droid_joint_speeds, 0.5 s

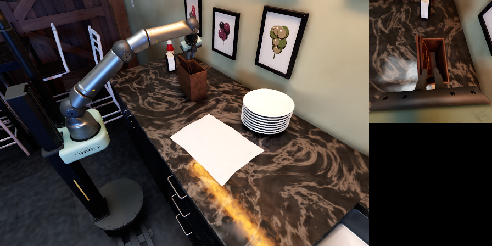R joints 11 49 17 42 14 81 90, 743 37 298, 17 44 -88, 99 -8 15, 17. Torso joints 579. Base. Camera 172 -1011 801, 32 69 -65, 88 -48 -7

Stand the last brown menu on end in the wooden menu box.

[0.17, -0.52, 0.04, 0.75, 0.11, -0.19, -0.09, 0.12, 0.000, 0.000, 0.000, 0.000]
